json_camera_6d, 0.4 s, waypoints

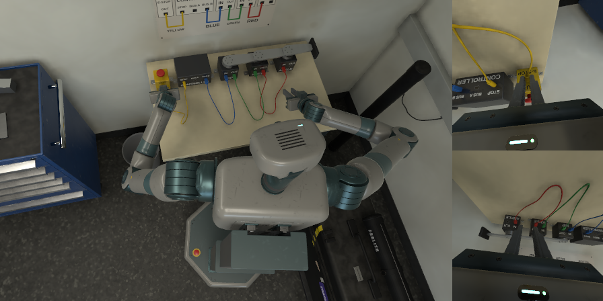R 294 -277 1464, -23 -48 85, -97 18 -16, 28. L -304 -302 1517, -22 -41 89, -97 18 -16, 13. Base. Camera 1395, 8 -35 -93
{"right": {"position": [0.294, -0.277, 1.464], "rotation": [0.079, 0.857, 0.508, -0.971, 0.182, -0.156], "gripper": 0.028}, "left": {"position": [-0.304, -0.302, 1.517], "rotation": [0.096, 0.895, 0.436, -0.971, 0.181, -0.158], "gripper": 0.013}, "base": [0.000, 0.000, 0.000]}

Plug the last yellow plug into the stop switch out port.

{"right": {"position": [0.294, -0.277, 1.465], "rotation": [0.079, 0.858, 0.508, -0.971, 0.182, -0.157], "gripper": 0.028}, "left": {"position": [-0.308, -0.318, 1.522], "rotation": [0.095, 0.892, 0.442, -0.971, 0.180, -0.155], "gripper": 0.000}, "base": [0.000, 0.000, 0.000]}
